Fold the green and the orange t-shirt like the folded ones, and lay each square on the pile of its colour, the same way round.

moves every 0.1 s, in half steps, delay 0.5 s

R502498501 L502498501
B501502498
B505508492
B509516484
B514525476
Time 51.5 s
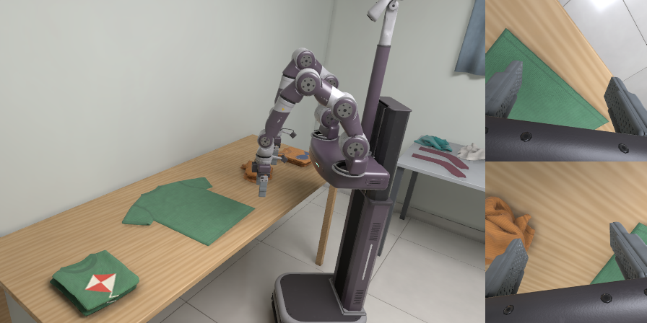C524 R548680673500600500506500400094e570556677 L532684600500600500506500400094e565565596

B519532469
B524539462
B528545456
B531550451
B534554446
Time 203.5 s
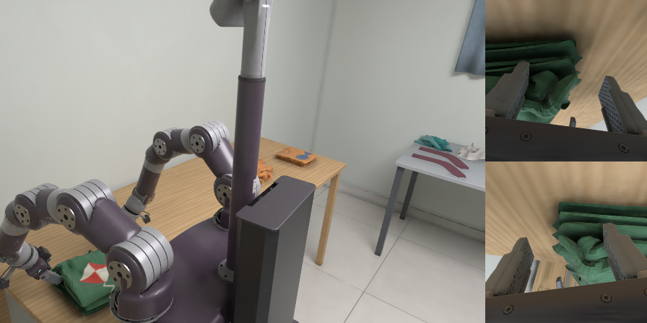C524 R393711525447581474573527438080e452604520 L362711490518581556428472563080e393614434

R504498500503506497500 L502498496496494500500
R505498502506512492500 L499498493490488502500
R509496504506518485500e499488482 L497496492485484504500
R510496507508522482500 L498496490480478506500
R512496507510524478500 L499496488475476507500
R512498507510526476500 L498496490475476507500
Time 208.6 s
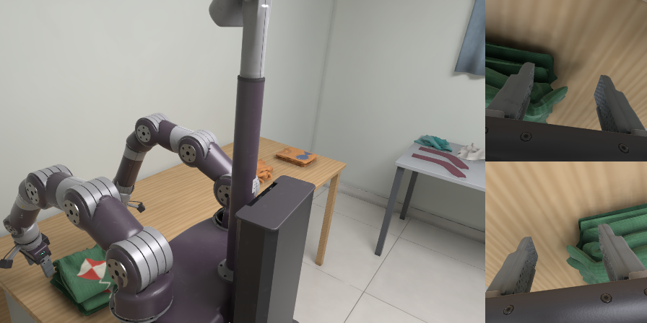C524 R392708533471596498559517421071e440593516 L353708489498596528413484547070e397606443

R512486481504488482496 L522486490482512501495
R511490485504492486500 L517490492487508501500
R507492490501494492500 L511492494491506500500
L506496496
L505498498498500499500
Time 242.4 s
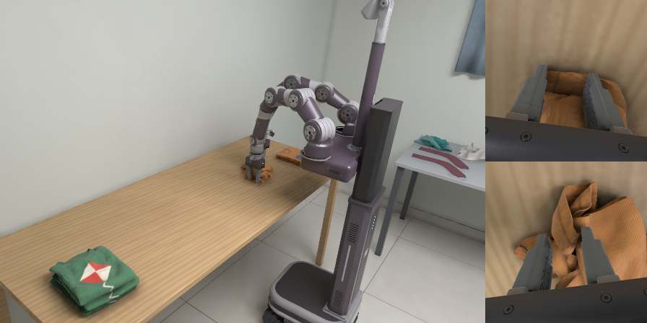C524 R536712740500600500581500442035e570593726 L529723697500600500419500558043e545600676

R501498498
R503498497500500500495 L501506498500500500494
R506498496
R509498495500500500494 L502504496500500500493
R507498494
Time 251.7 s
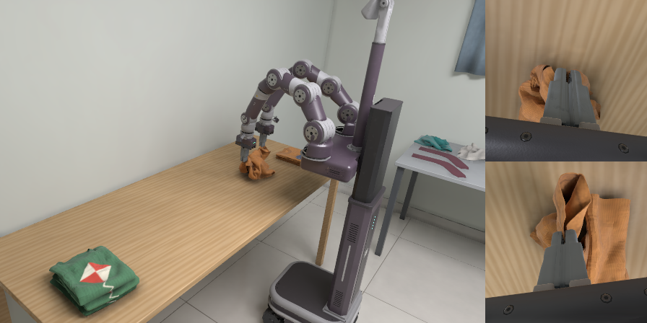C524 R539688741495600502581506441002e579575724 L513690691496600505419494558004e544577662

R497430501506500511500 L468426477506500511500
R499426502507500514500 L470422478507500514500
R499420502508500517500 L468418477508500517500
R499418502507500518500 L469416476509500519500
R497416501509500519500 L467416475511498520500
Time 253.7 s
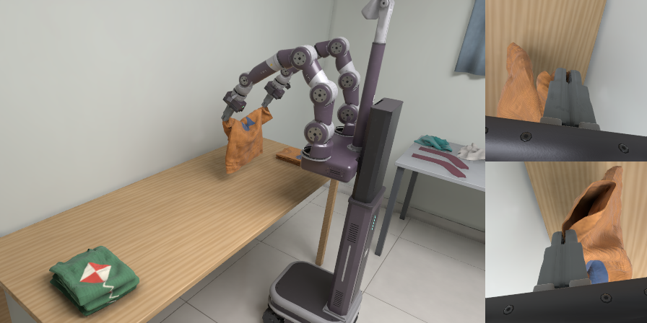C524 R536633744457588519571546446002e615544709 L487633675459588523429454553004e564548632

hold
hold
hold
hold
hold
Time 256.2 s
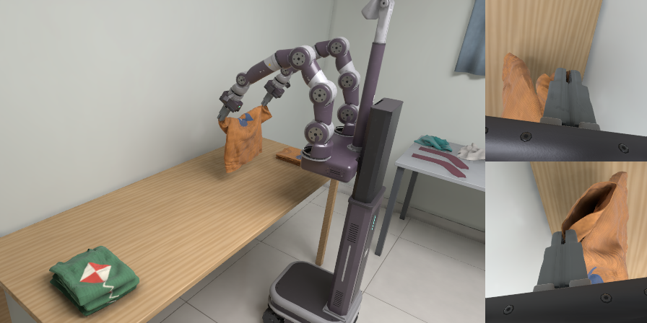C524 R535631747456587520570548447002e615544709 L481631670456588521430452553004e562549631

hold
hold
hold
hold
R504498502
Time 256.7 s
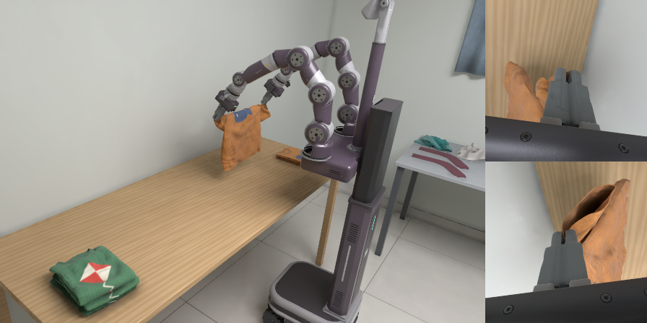C524 R535630749455587522569549447002e615544710 L477630667455587520431452553004e560549631

hold
hold
hold
hold
hold
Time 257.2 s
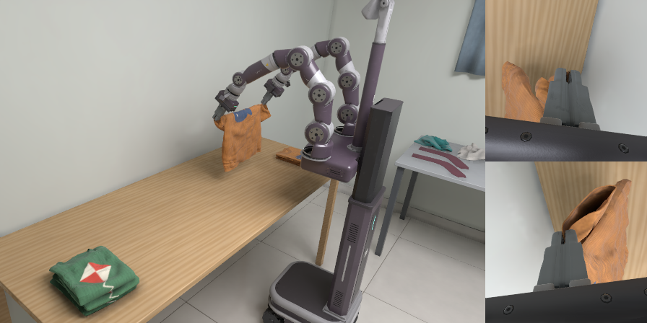C524 R535630749455587522569549447002e615544710 L477630667455587520431452553004e560549631

hold
hold
hold
hold
hold
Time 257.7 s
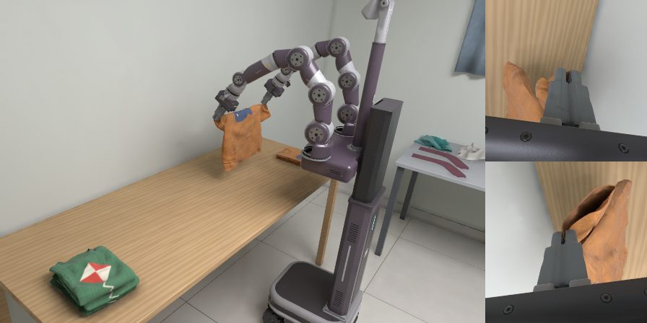C524 R535630749455587522569549447002e615544710 L477630667455587520431452553004e560549631

hold
R500498500 L497498497501500503500
R498498504501500503500 L493498495
R497498507 L486498492498498504500
R494498508503500503500 L481498488498498504500
R494498508 L480498487500500504500
R494498508503500503500 L479496489499500506500
R497498507 L484496491
R498498505 L490498493
L495498496
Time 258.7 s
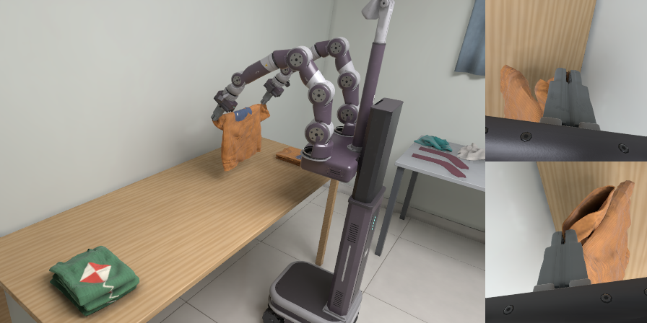C524 R534630750454586522569550448002e615545710 L474630666453586519431451553004e559549631

hold
hold
hold
hold
hold
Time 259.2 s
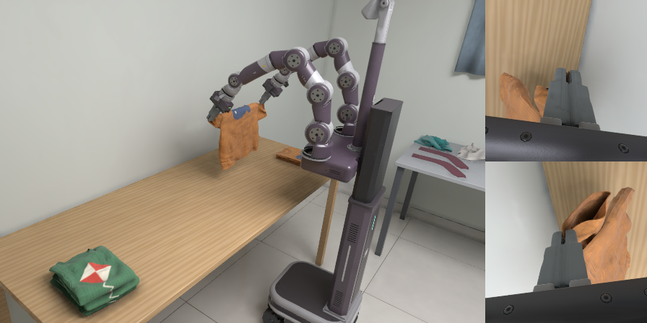C524 R533630752453585524568552448002e614545711 L470630664451585519432449553004e557550631

hold
hold
hold
hold
hold
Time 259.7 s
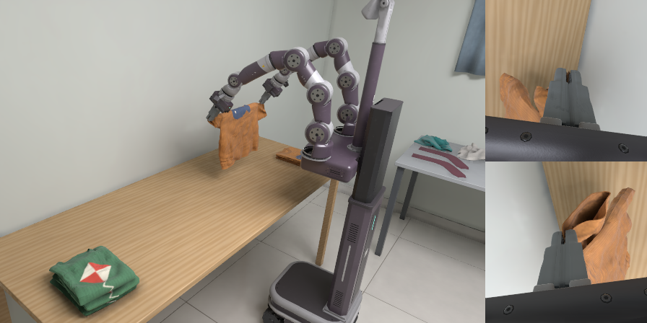C524 R533630752453585524568552448002e614545711 L470630663451585519432449553004e556550631

hold
hold
hold
R495500507503500503500 L494500504501500503500
R485502513505500504500 L484502511502500505500
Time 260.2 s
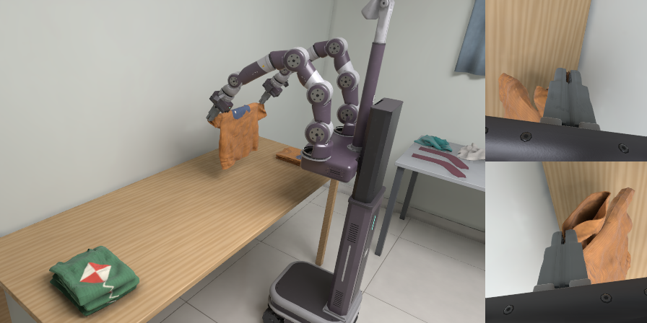C524 R533630752453585524568552448002e614545711 L470630663451585519432449553004e556550631

R472506525506500507500 L469508521505500509500
R457510534507500509500 L456512531506500511500
R447516542508502512500 L444514539507500514500
R441518546509502515500 L438516543509500515500
R440518548511500516500 L435518544508500517500
R440518548511500516500 L437520544508502517500
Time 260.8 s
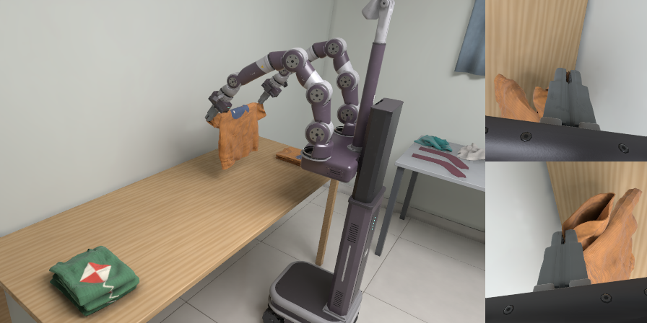C524 R530631754451584525567554449002e612546712 L467631665449584520433447553004e555551631

R446520544509500515500 L443520541509502515500
R452520540508502512500 L450520535507500514500
R465520530507502509500 L463518525506500511500
R479518519506500507500 L478518516505500509500
R494516508 L491516507
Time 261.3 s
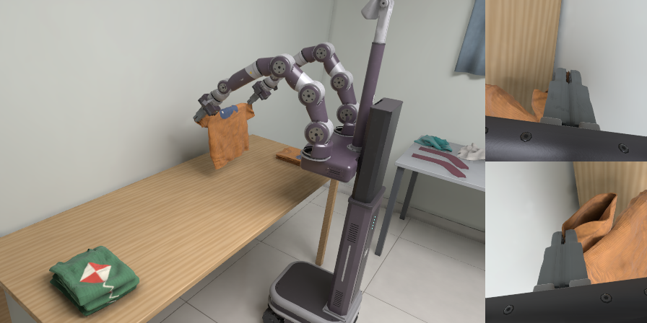C524 R515635765443576531561564453002e601553718 L451636676440576524440437549004e544559637

R503512503 L500514500
R506514501 L503512497500500500500
R504516500 L503514497
R504518500498500499500 L503516497498500499500
R505520498499500497500 L504520495499500497500
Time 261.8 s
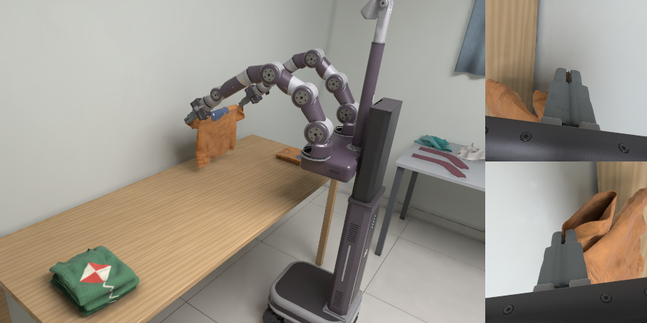C524 R505641772437570535555571456002e592561724 L441642683434570529446430546004e536568642

R513522495499500497500 L510524491497500497500
R520528489497500497500 L519528486497500497500
R530532481496500494500 L529532478498500495500
R539538476494500493500 L536536472496500494500
R543540471494500493500 L542540468495500491500
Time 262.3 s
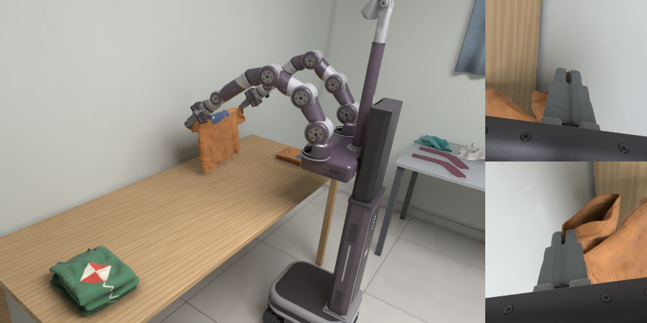C524 R505646772438570534556571456002e590563725 L441646683435570528445430547004e534570642

R544544469495500491500 L543544466495498491500
R547548468495500491500 L546546465495498491500
R547550466495500491500e498506499 L546550465494500493500e493496497
R551552463495500491500 L549552463494500493500
R554556462495500491500 L553556460495500491500
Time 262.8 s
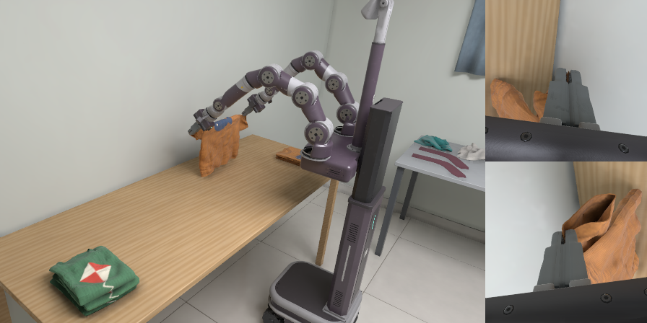C524 R511655768441574532559567454002e590564725 L447655678438574526442434549004e535570641

R556558461494500493500 L556558457493498491500
R559558460494500493500 L559560456493498491500
R560560458493500491500 L559558456495500491500
R559560460493500491500 L556558457494500493500
R559560460494498493500e493516501 L555558459494498493500e482518496
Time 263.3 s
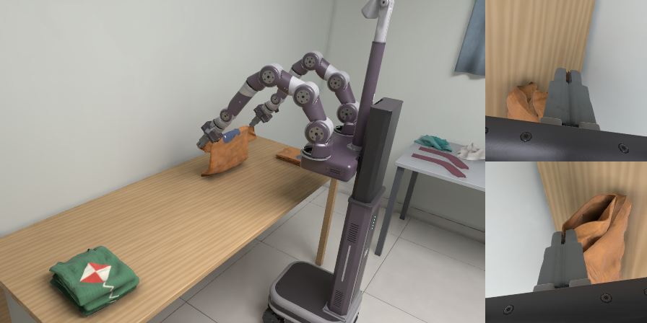C524 R522667760446579529563560451002e590564724 L458667671443579523438440551004e535569640

R559560460494498493500 L558560458494498493500
R558560458494500493500 L558560458494500493500
R560560457494500493500 L560560457492500492500
R560558458496500494500 L558558458494498493500
R556556461496500494500 L557556459494498493500
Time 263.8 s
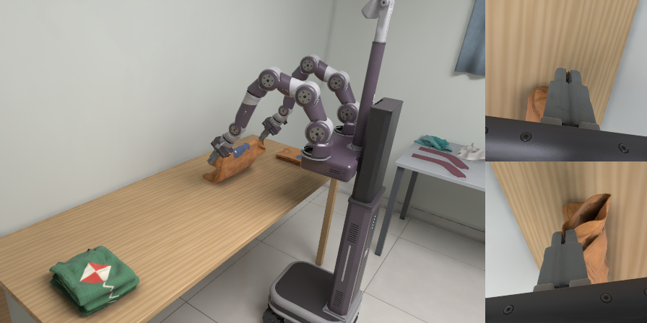C524 R538684749453585524568552448002e588569724 L474684659449584518433448553004e534573638

R550552465496500494500 L551550463494500493500
R547546468496500494500 L547546466496500494500
R543542471495500496500 L541542470495498496500
R540538474 L538538473
R536534477497500497500 L535532476496500498500
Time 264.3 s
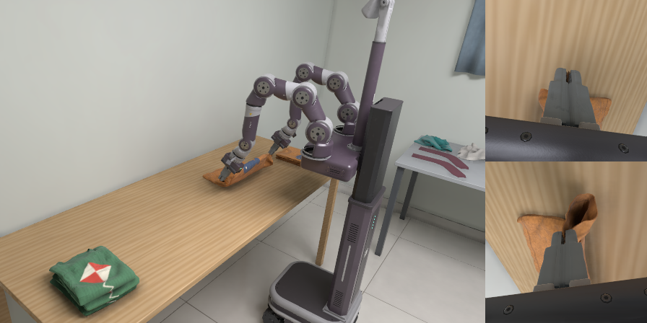C524 R553700738457588520571546447002e584578724 L489700648455588514429455555004e529580636

R534530478 L535532476497500497500
R531528479 L531528479497500497500
R526526481498500499500 L526526481
R524522484 L522522484496498498500
R520518489498500499500 L519518486
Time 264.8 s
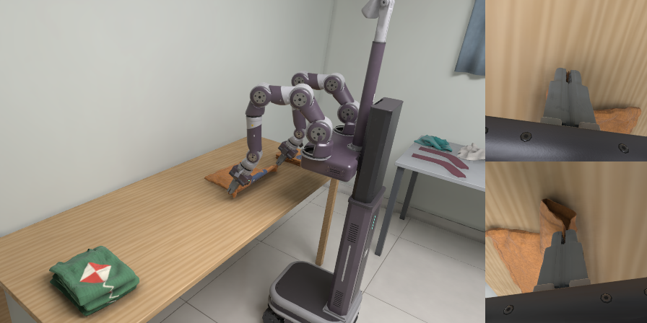C524 R564711730461590517572542445002e579589724 L500712640458590510427460556004e526589634

R515516491 L515514491
R511512494 L512510492
R511508494 L509508493
R509506495 L506506496
Re469514515
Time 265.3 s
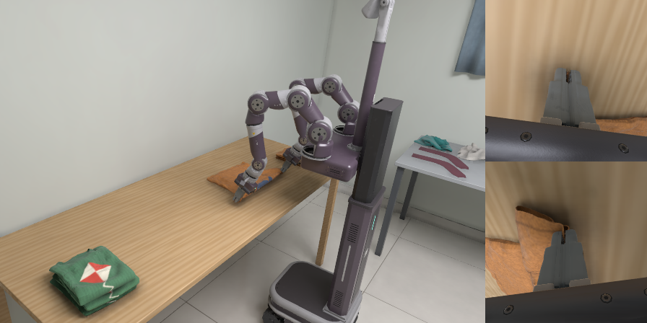C524 R571718725462591516573540445002e577598722 L507719635461592508426463556004e524597632

Re470510518 L503500499
Re470508518
Re470510518
hold
hold
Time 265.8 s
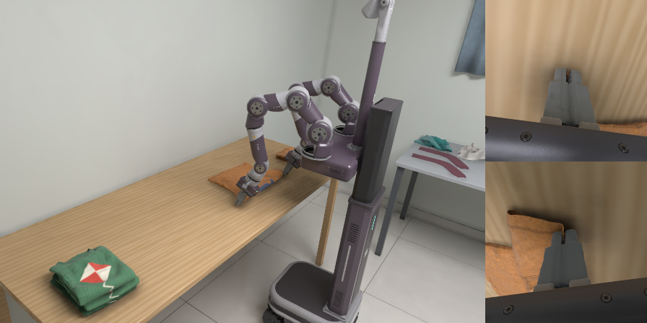C524 R573721724462591516573540445002e576602722 L509722634461592508426463556004e523600631

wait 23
R502498501498498499511 L503498499499500502510
R503498499498498499524 L503498499499500502522
R503496499 L503496499
R503494499500500500504 L503496499500500500504
R507490499 L503490493499500497500
R512484499499502497504 L501484487497500497504
R513478499500502496500 L499476487497500497500
R513470501499500493503 L501468487498500495503
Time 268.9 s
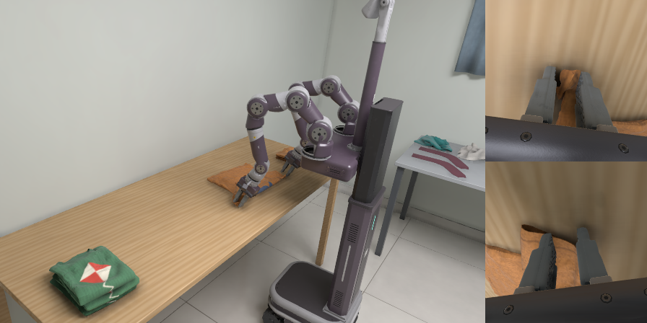C524 R573721724462591514574539445026e577602722 L509722634460591508426463556026e523600631

R507456505497500492500 L498456495497500492500
R499446508496500489503 L493446506499500488503
R491448511495500487500 L488446517499500487500
R485456513496500485500 L487454520498500484500
R477474518496500485500 L486472531498500484500
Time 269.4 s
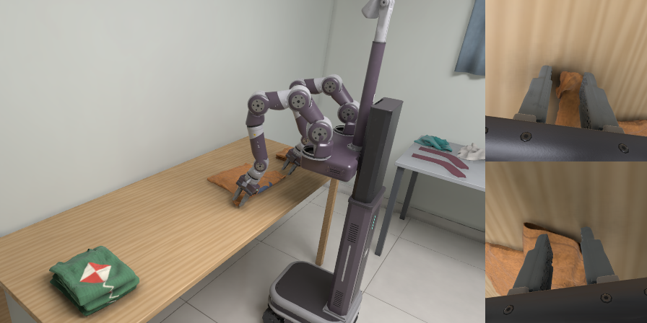C524 R575717723464592515574537444037e577599722 L509718632462592506425465557037e524597629

R466490522495500487500 L484488541500500485500
R452500529495500487500 L484500556502500486500
R440500537495498487500 L483502569502500486500
R430500541495498487500 L483502580500500485500
R424502545495498487500 L483502589497500486500
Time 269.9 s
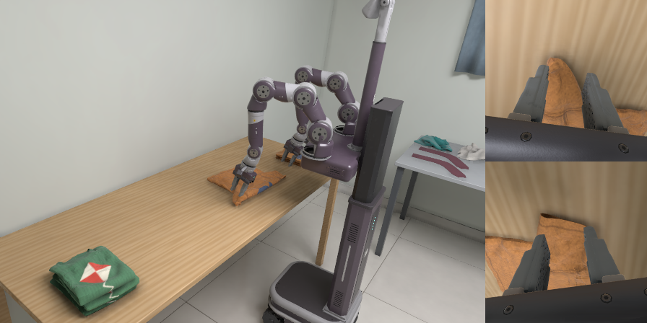C524 R573706726475596511578527443040e582582722 L506706634473596505422475557040e528582630

R418502547495500487500 L487502595497498486500
R416502546496500489500 L488502597499498488500
R419502545496498489500 L487502595499500488500
R425502542495498491500 L488502587498500490500
R434500537497498492500 L491500577497498492500
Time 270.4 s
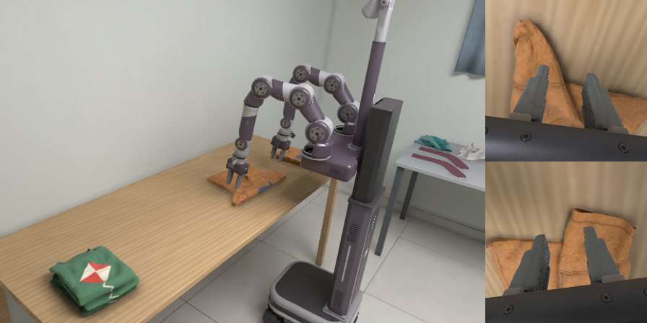C524 R558706735487599506581514443040e580580724 L501706651487599505419486557040e528582640

R445500531498500495500 L492500564498498495500
R460500522499500497500 L495500546500500496500
R475500513 L498500530499500497500
R489498506500500500500
L501498503
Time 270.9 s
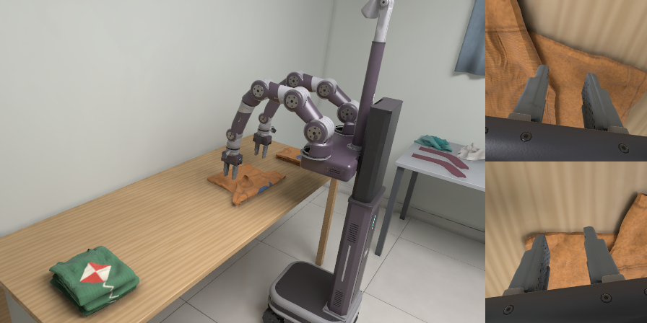C524 R536707746497600501583503444040e574590729 L497707675497600501418497556040e528588655

hold
hold
hold
L500498500
L498498499
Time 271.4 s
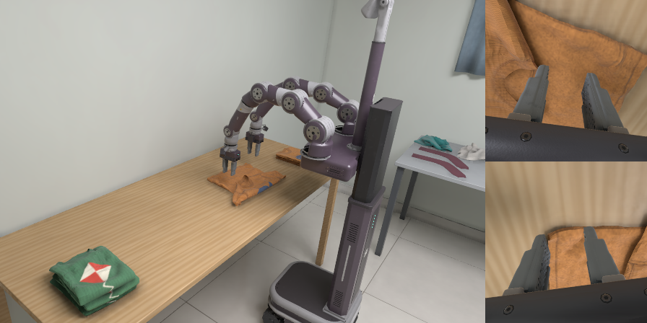C524 R528707751500600500583500444040e571598730 L496708684500600499417500556040e529593661

hold
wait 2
B496502498
B486508491
L503498497 B473516483
B461524475
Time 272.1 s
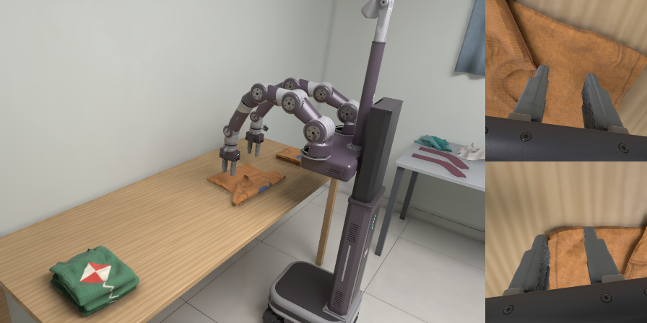C524 R528707751500600500583500444040e571598731 L495708684500600500417500556040e528593661

B455528472
B455528472
B461524476
B473517482
B487508491
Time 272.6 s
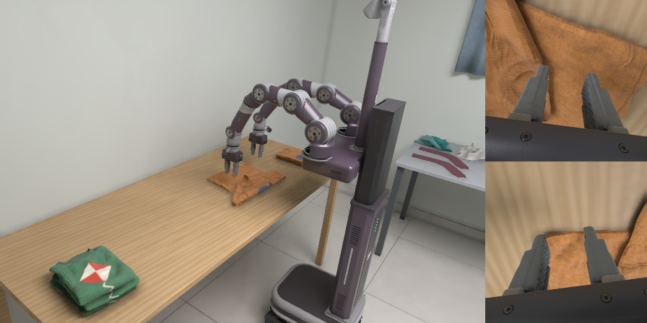C524 R535708747500600499581500441040e575597726 L500708682500600499419501559040e532593658

hold
R499502506
hold
hold
hold
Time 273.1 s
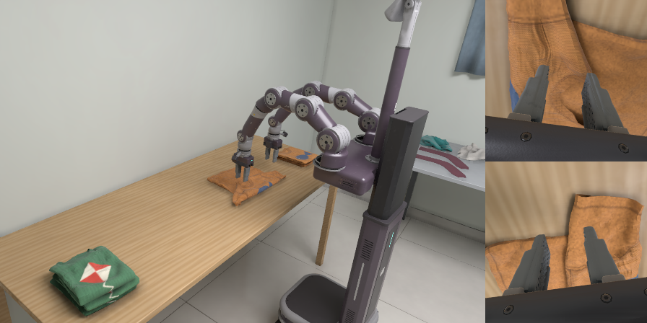C524 R553707732500600500576500434040e592598708 L513707669500600500424500565040e542593644

hold
hold
hold
R503502497500504500500 L500502500500494500500
R505504493500508500500 L500504500502486501500
